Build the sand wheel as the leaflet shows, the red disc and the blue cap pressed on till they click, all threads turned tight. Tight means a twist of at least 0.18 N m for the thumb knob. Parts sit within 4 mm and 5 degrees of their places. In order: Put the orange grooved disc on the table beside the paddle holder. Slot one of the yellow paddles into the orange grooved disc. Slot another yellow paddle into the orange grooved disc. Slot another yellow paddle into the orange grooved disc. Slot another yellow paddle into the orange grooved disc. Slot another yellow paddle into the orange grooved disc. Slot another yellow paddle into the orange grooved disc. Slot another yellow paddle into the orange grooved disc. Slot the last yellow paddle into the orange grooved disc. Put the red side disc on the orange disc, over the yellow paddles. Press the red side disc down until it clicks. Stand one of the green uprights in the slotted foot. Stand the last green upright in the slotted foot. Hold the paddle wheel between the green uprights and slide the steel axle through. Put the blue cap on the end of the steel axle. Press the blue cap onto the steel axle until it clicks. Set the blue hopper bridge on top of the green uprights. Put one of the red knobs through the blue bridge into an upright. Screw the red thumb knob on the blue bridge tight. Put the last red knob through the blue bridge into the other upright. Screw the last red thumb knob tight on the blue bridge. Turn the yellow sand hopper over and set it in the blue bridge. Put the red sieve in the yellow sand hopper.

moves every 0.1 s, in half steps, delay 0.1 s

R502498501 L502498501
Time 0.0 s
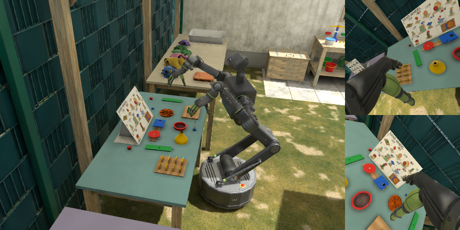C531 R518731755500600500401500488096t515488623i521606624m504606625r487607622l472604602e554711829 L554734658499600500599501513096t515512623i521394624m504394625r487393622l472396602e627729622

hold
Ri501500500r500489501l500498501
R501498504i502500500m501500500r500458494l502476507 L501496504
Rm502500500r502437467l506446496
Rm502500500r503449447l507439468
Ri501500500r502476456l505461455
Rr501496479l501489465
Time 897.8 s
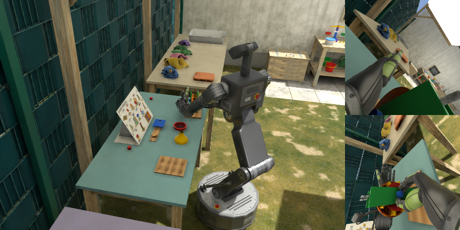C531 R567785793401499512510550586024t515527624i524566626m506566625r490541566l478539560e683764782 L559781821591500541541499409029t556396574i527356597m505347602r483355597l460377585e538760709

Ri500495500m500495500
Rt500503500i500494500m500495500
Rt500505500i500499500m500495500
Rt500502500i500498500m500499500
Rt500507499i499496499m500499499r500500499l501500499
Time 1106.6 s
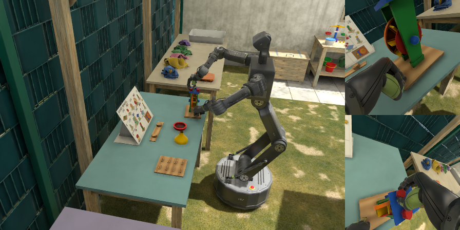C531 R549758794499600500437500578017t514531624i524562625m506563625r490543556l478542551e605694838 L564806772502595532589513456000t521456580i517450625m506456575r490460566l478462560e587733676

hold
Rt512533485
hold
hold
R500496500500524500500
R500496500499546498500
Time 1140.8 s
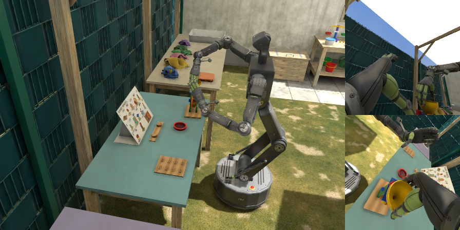C531 R558746803499600503478503402094t515491624i521599625m504601625r488598621l472595607e624679863 L556729744496500600550587502096t515537606i521370607m504370608r488369605l469376585e631763658

Ll500499499
Rt500518503i499491501m501493500 L502500501498500501500t500496504i500506505m500506505r500506505l502505506
Rt500506501i500497500m500498500r500499500 L506510507493498498500t500488510i500512510m500512510r500512510l502510511
R502500499t500499500i500501500m500501500r500501500l500501500 L510524514484496496500r500512510l502511511
Rt500497499i500503500m500503500r500504500l500503499 L517542524471492493500t500490507i500511508m500510508r500510508l501505505
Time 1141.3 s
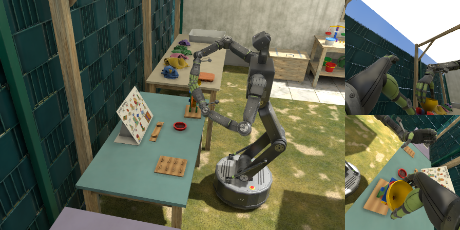C531 R558746803499600503478503402095t515490624i521600625m504601625r488598621l472595607e624679863 L557731745495504600551586499096t515530613i521378614m504377615r488377611l471382592e631763658

R502496501t500495498i500503500m500505500r500505500l500505498 L524558535462488489500t500494504i500505504m500505504l501504503
R502484501t500490495i500511495m500510497r500514497l500512493 L528572542455486487500i500502501m500501501l500502502
R502466501t500494497i500509496m500508497r500511497l500513492 L528576544451486486500t500501499i500503501m500502500
R502450501l499510493 L524574541451486486500t500505497i500501501m500501501
R502440501t500501500 L516572535453486486500t500500499
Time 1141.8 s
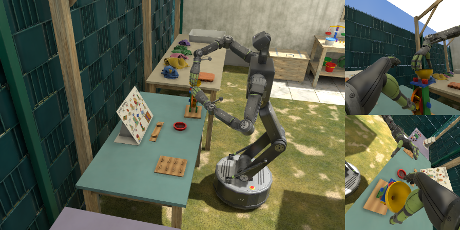C531 R559741803499600504479503402096t515481620i521611621m504611623r488611619l473606601e624678863 L562751755487542590561574474096t515522618i521386619m504384619r488384617l472388596e631754648

R502456499 L498570517455482485500t500494502i500502501m500501501
Rl499503498 L477570498454480483500t500499501i500501500
R502498501 L455570479453478479500t503499501
L436568463453474479500t500501500i500498499
Rl500501499 L431564458455474479500
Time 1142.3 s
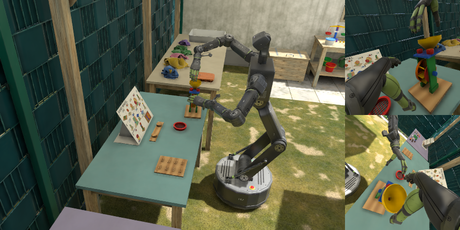C531 R558734803499600504478503402096t515482620i521611621m504612622r488612619l472609599e626675862 L555772754483578561578548460096t516521618i521387620m504386621r488385617l472388597e612734645

L429562459455476479500
L427560458455476479500
Rl500501499 L427562460457474478500
L430560463459476480500
L435554466462478483500
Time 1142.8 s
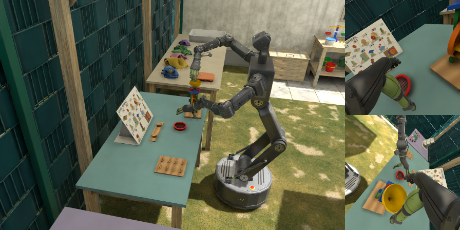C531 R559734803499600504479503402096t515482620i521611621m504612622r488612619l473607601e626675862 L535791741491597521594515468096t515521618i521386619m504386621r488385617l472388597e597725655

L452540474470482487500
L469526484479488491500
L485512492489494497500
L497502497
hold
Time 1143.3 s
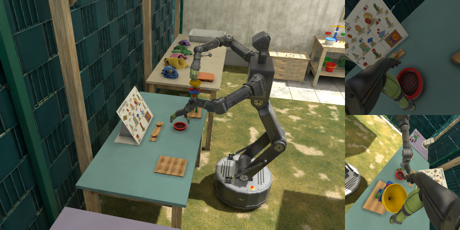C531 R559734803499600504479503402096t515482620i521611621m504612622r488612619l473606601e626674862 L525799734499600500598500478096t515521618i521386619m504386621r488385617l472388597e588726667

L502498501500500500500
hold
hold
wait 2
L502496501
hold
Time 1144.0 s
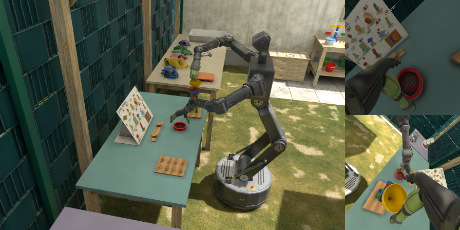C531 R559734803499600504479503402096t515482620i521611621m504612622r488612619l473606601e626675862 L525799735500600500598500478096t515521618i521386619m504386621r488385617l472388597e588726667

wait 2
L500508500
L500518500
L502528499
L502532499
L502528499
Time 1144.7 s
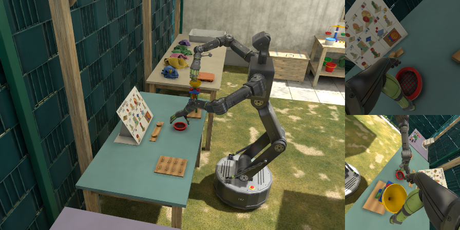C531 R559734803499600504479503402096t515482620i521611621m504612622r488612619l473606601e626674862 L525803735500600500598500478096t515521618i521386619m504386621r488385617l472388597e588728668

L502518499
hold
hold
hold
hold
L502498499t500494503i500505503m500505503r500507503l500504503
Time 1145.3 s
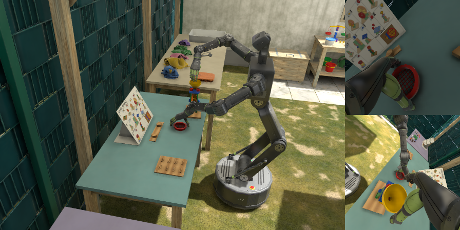C531 R559734803499600504479503402096t515482620i521611621m504612622r488612619l473607601e626674862 L525808735500600500598500478096t515521618i521386619m504386621r488385617l472388597e589730669

hold
Li500505503m500505503r500506503l500508506
Lt500496502i500505503m500505502r500504502l500507505
Li500505503m500505502r500503502
Li500506502m500505501r500504501
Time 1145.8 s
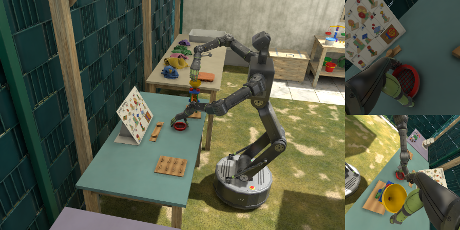C531 R559734803499600504478503402096t515482620i521611621m504612622r488612619l473607600e626674862 L525808734500600500598500478096t515514622i521392623m504393625r488393621l471396603e589730669

Lt500497502i500506502m500504501r500506500l501504502
Lt500501499i500499500m500505500l500504502
Lm500505500r500505500l500504502
Lm500504500r500505500l500505502
Lt500490504i500502501m499500500r500503500l500498499
